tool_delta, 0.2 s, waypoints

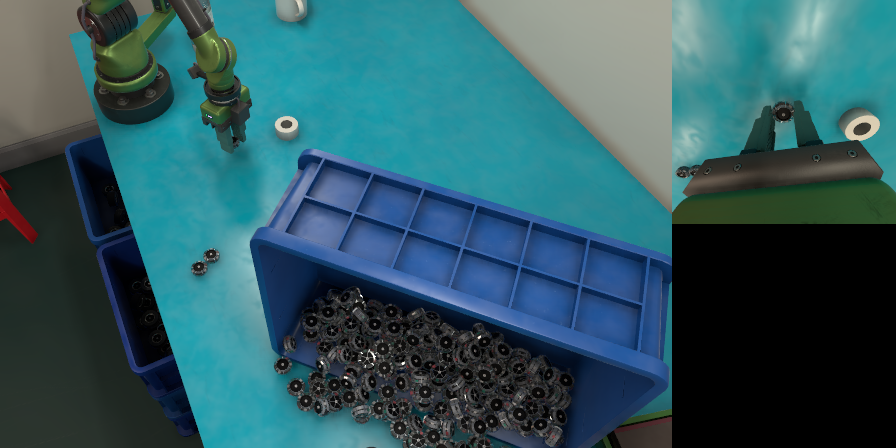R -214 897 854, 0 100 -1, 55 1 83, 29. Camera 1657, 0 81 58, 100 0 0

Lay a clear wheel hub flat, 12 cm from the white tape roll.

R506509518500500500471
